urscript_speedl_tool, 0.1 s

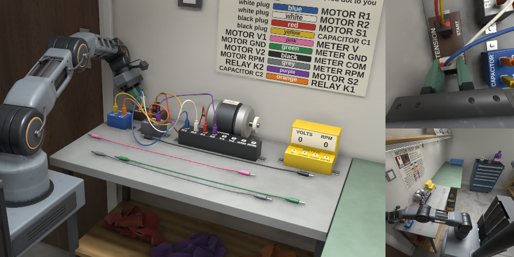R -172 619 1623, 48 85 -21, -41 1 -91, 25. Base. Camera 1492, 1 41 91, 100 -3 0

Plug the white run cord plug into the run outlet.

speedl(in_tool([-0.014, -0.006, 0.035, 0.00, 0.00, 0.00]), a=5)
rq_move(255)
set_base([0.000, 0.000, 0.00])
